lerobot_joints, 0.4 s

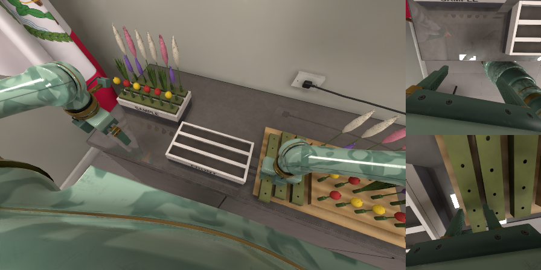R joints 76 37 -117 111 79 -73 108, 342 -160 47, 1 0 -100, -3 -100 0, 44. L joints -35 76 24 139 100 -101 59, 276 373 203, 6 -1 -100, -24 -97 0, 110. Torso joints 385. Base. Camera 114 21 640, 48 16 -86, 31 -95 0
{"right_j1.pos": 76.3, "right_j2.pos": 36.5, "right_j3.pos": -116.9, "right_j4.pos": 111.1, "right_j5.pos": 79.1, "right_j6.pos": -73.2, "right_j7.pos": 108.3, "right_grip.pos": 40, "left_j1.pos": -35.3, "left_j2.pos": 76.1, "left_j3.pos": 24.2, "left_j4.pos": 138.9, "left_j5.pos": 99.8, "left_j6.pos": -101.0, "left_j7.pos": 59.2, "left_grip.pos": 100, "t1.pos": 384.7, "forward.pos": 0.0, "left.pos": 0.0, "turn_left.pos": 0.0}

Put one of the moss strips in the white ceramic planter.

{"right_j1.pos": 75.0, "right_j2.pos": 36.1, "right_j3.pos": -116.9, "right_j4.pos": 109.6, "right_j5.pos": 78.0, "right_j6.pos": -72.3, "right_j7.pos": 107.7, "right_grip.pos": 40, "left_j1.pos": -35.3, "left_j2.pos": 76.2, "left_j3.pos": 24.2, "left_j4.pos": 138.9, "left_j5.pos": 99.8, "left_j6.pos": -100.9, "left_j7.pos": 59.2, "left_grip.pos": 100, "t1.pos": 384.7, "forward.pos": 0.2, "left.pos": 0.1, "turn_left.pos": 0.0}
